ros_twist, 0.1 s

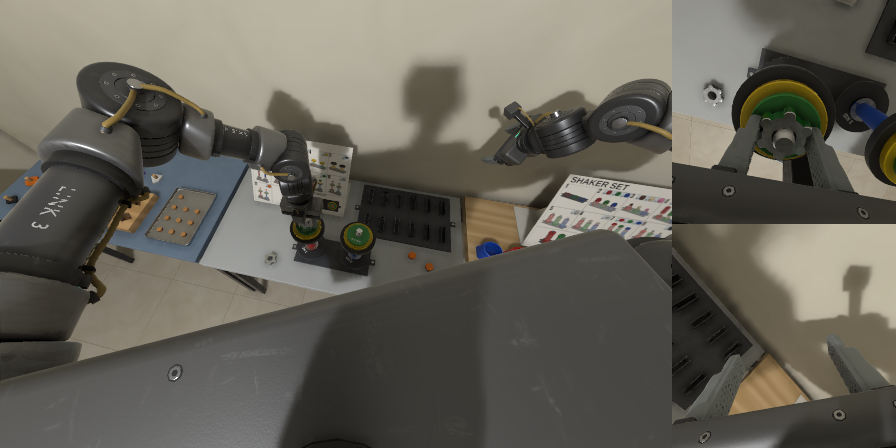R 484 -582 405, 62 -24 -75, 44 -68 59, 84. L 464 -5 237, 0 0 -100, -41 -91 0, 46. Base. Head -14 62. Camera 112 -16 861, 46 -11 -88, -24 -97 0

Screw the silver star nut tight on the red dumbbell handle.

right_twist: {linear: {x: 0.000, y: 0.000, z: 0.000}, angular: {x: 0.00, y: 0.00, z: 0.00}}
right_gripper: {position: 0.084}
left_twist: {linear: {x: 0.003, y: -0.001, z: -0.005}, angular: {x: 0.00, y: 0.00, z: -2.01}}
left_gripper: {position: 0.036}
cmd_vel: {linear: {x: 0.000, y: 0.000}, angular: {z: 0.00}}
head: {pan: 0.00, tilt: 0.00}
